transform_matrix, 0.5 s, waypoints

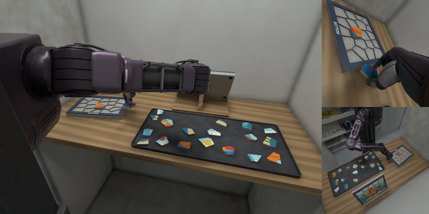R 466 -187 887, 1 1 -100, 86 52 2, 16, tips 12 20 104, 13 58 105, 5 38 53, -9 35 47, -18 35 43. Base. Camera -299 -332 1307, 87 -1 -50, -1 -100 0
matrix: -0.515 0.857 0.013 0.466 0.857 0.515 0.011 -0.187 0.003 0.017 -1.000 0.887; gripper: 0.016; thumb: 0.012 0.020 0.104; index: 0.013 0.058 0.105; middle: 0.005 0.038 0.053; ring: -0.009 0.035 0.047; little: -0.018 0.035 0.043
base: 0.000 0.000 0.000

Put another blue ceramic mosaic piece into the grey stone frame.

matrix: -0.617 0.787 0.016 0.496 0.787 0.617 0.015 -0.111 0.002 0.021 -1.000 0.869; gripper: 0.000; thumb: 0.014 0.030 0.102; index: 0.014 0.048 0.103
base: 0.001 0.000 0.000
